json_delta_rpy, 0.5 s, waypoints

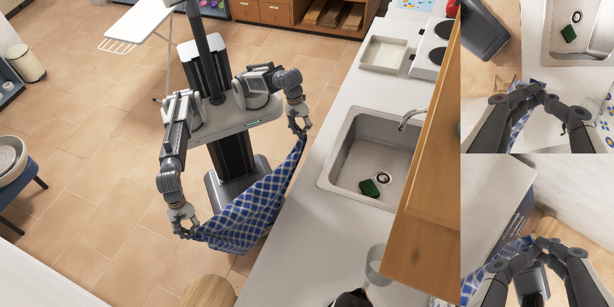R 712 -280 1213, 25 -5 -97, -18 -98 0, 0, tips 0 -3 145, 12 6 146, -12 3 145. L 450 248 1210, 23 4 -97, 69 70 19, 0, tips 0 7 145, 12 -4 146, -12 -4 147. Camera 1329 -107 2336, -62 4 -78, 28 94 -17

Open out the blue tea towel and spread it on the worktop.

{"right": {"position": {"x": 13.2, "y": 14.6, "z": -5.3}, "rotation": {"roll": 0.0, "pitch": -0.2, "yaw": 0.5}, "thumb": {"thumb_x": 0.0, "thumb_y": 27.8, "thumb_z": -19.6}, "index": {"index_x": 0.0, "index_y": -22.2, "index_z": -12.5}, "middle": {"middle_x": 0.0, "middle_y": -21.0, "middle_z": -11.7}}, "left": {"position": {"x": 12.2, "y": 12.9, "z": 0.2}, "thumb": {"thumb_x": 0.0, "thumb_y": -28.6, "thumb_z": -18.5}, "index": {"index_x": 0.0, "index_y": 22.8, "index_z": -13.0}, "middle": {"middle_x": 0.0, "middle_y": 24.7, "middle_z": -14.4}}}
